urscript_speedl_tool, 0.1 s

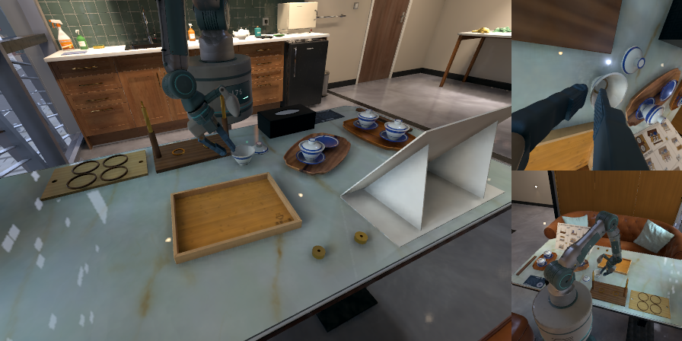R -99 379 693, 47 87 13, 84 -49 22, 16. Base. Camera 1187, -2 56 83, 100 3 0

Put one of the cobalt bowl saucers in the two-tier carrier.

speedl(in_tool([0.025, 0.179, 0.023, 0.00, 0.00, 0.00]), a=5)
rq_move(196)
set_base([0.000, 0.000, 0.00])
